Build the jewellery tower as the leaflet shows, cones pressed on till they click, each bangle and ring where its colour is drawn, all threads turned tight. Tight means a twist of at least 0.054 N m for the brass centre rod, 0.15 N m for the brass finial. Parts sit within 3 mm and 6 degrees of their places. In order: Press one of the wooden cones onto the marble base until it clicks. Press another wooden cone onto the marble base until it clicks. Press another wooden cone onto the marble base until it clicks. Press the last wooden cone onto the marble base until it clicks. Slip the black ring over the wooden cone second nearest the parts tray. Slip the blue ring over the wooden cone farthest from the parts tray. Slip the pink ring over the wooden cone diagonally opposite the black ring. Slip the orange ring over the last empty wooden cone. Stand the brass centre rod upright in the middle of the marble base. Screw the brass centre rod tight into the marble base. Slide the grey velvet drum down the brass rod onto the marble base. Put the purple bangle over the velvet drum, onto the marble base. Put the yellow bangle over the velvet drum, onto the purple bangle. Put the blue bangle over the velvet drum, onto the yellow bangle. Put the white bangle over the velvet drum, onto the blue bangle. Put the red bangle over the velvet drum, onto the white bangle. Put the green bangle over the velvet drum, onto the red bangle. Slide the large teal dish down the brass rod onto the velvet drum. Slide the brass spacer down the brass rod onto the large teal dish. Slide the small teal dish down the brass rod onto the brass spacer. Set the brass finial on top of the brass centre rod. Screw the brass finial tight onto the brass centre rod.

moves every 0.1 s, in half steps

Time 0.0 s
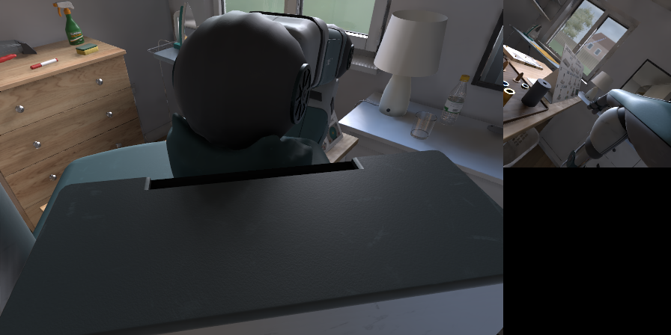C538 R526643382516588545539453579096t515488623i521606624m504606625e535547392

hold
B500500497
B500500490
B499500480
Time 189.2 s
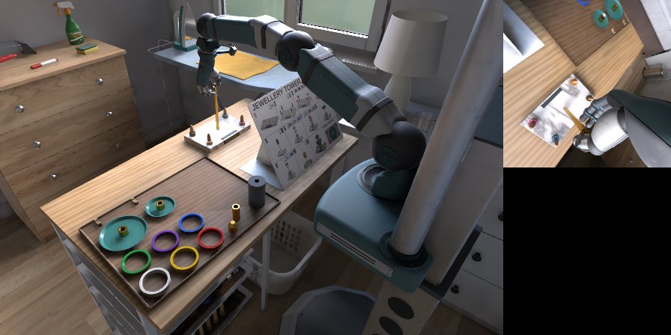C538 R467626534522576561447562442025t515527624i524567625m506567625e531568458

R510502501498386471500
R508500502497386476500
R509498503497396481500
R508500505496408486500
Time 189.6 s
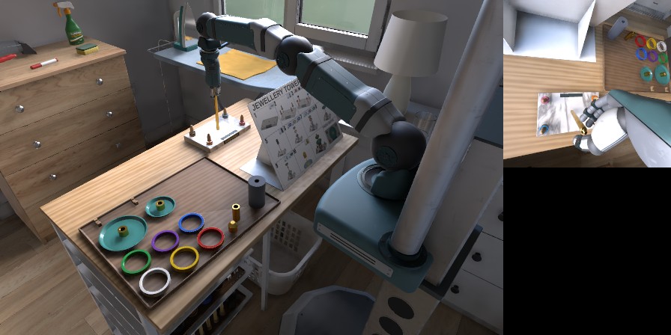C538 R467626535484576563512565425025t515527624i524567625m506567625e531571459

R507500503496426491500
R504500502498446494500
R504500502499466498500
R501500502499484498500
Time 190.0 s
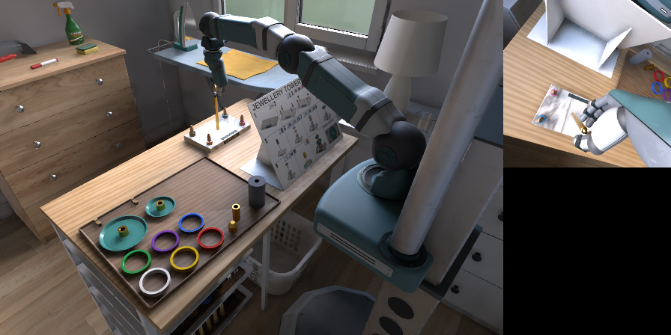C538 R468626535467578553540563434025t515527624i524567625m506567625e532570460

hold
hold
hold
Rt500505500i500495500m500496500
hold
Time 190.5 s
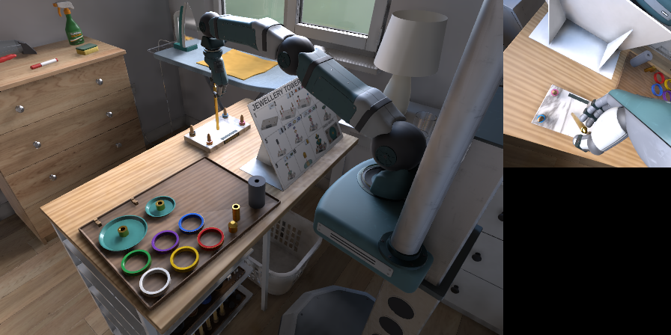C538 R467626535467578553541563433023t515528624i524566625m506566625e531571460

Rt500505500i500495500m500496500
Rt500505500i500495500m500495500
Rt500504500i500495500m500501500
Rt499500500i500498500m500499500
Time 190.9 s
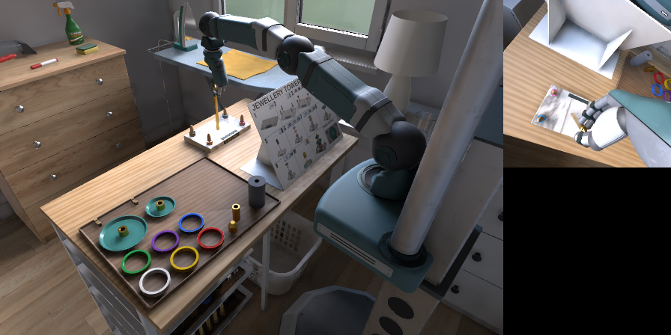C538 R467626535467578553541563433013t516533625i524560626m506563625e531571460

Rt500505498i499498499m500497499
Rt501509497i499496498m500495498
R500500500501508502500t501511497i499495498m500495498
R499500498501524502500i499494498m500494498
R498500497502544503500
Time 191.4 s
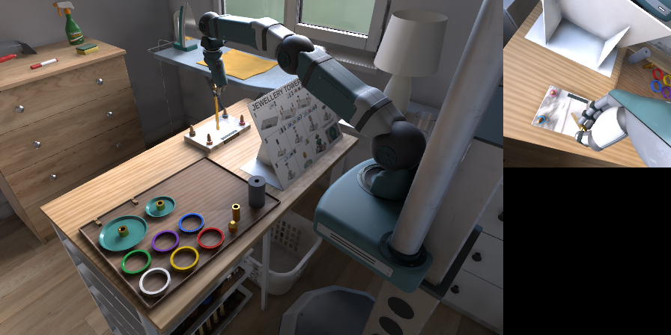C538 R467626535470578555535563431012t515534624i524560625m506562625e531571460

R496500498502562506500t501511497
R493500497505580511500t501510497
R493500497505598516500t501512496
R494500499505610523500t502514495i498494498m500494497
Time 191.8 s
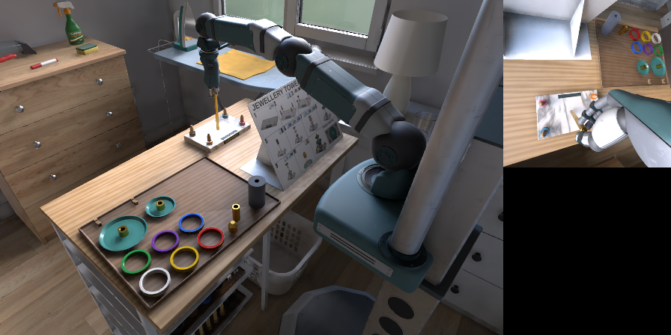C538 R467626534499576566490565425012t514533624i524559625m506562625e530572459

R493500500504614528500t502516495i498493498m500493497
R494498502502614532500
R493498504499614536500
R494496506496614538500
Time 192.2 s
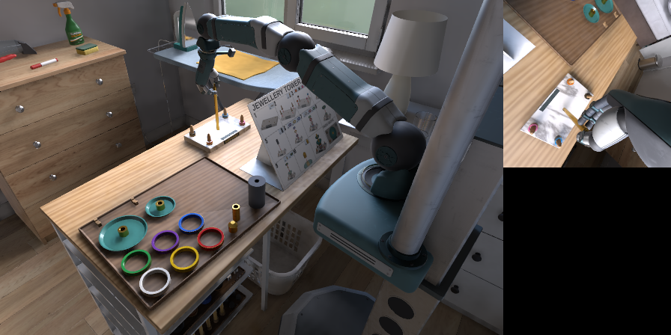C538 R468626534533579551426556462009t513535624i524558625m506561625e532567458

R495496508494614542500
R497494509489614543500i498492498m500492497
R499494510485612543500
R503496512480612544500
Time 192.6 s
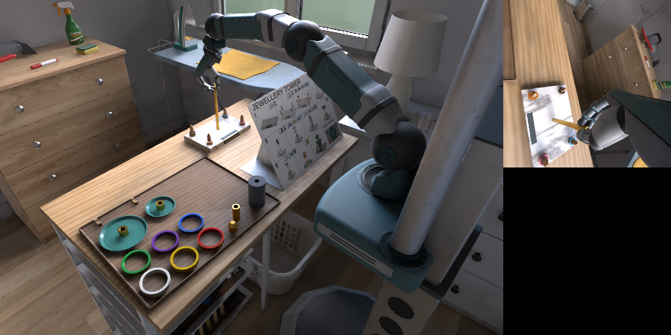C538 R467626534535593514409530530004t514538623i523556625m506559625e536561457

R506496513477612541500t501512496m500493497
R508498512471610540500
R508500509469610537500
R512502507465610534500
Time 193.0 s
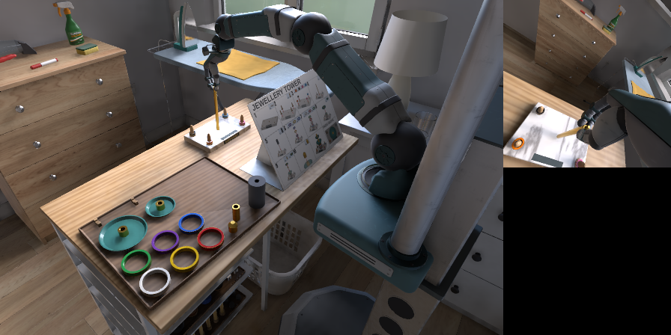C538 R467626535503597477450521584004t515538623i523555625m506559625e540556457

R512504504463610531500t500511496i499496498m500494498
R511504502460610526500t502509498i499497499m500495499
R511506498459610522500t502511497
R508506495459610517500t503513496m499493498
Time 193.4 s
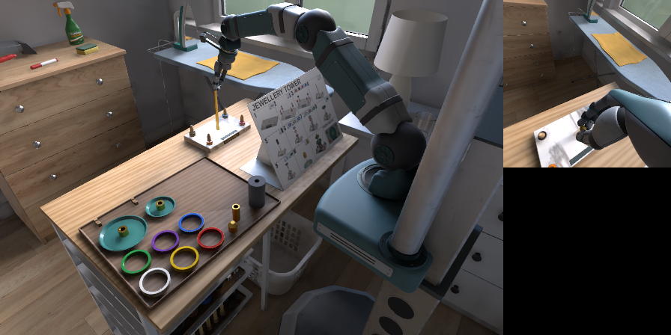C538 R468625535460586467517543589007t513535625i523555625m507560625e542555458

R506506491460610512500t504516494i499496498m499492497
R503506491462610508500t505517494
R500504488464610504500
R497502488469608501500t508518494i500498499m499490496
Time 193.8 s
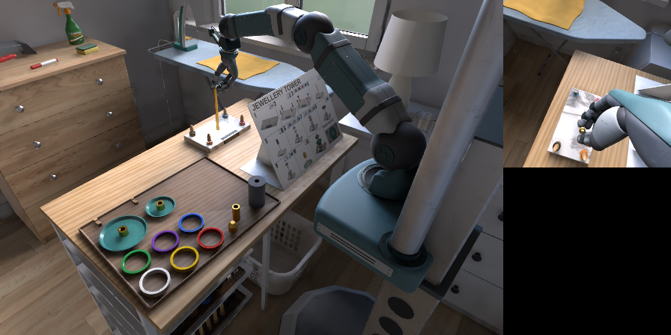C538 R468626535435575488566563539009t509534624i523553624m507563625e540557458

R494502487473608498500
R491500489479602497500t512518494m498488496
R490502492484590498500
R492502495492574498500t509514496i498496499m500491497
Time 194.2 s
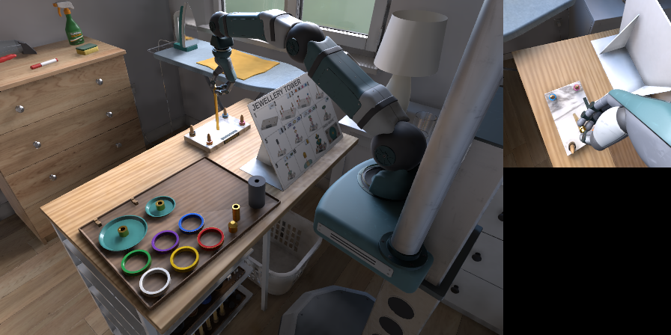C538 R468625535440576523573564477001t507539623i525555624m505557624e536563459

R495504496494556499500
R498504497496534498500
R499504498497516499500t510511497i498494498m500496499
hold
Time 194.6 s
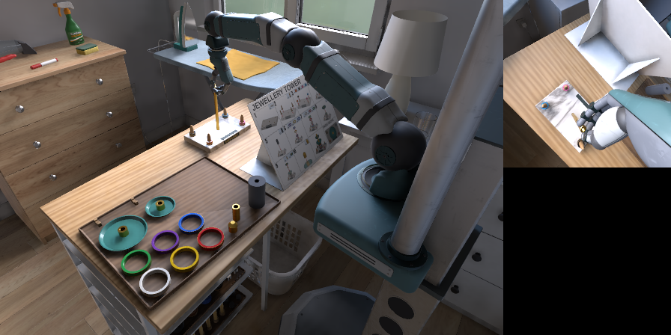C538 R468625535449578537564563456000t506541622i525554625m506555623e534566459

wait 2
Rt510510497i498496498m500498499
Rt510500500i500502500m501504501
Rt509490502i500509501m501510502
Rt509487502i500512501m501512502
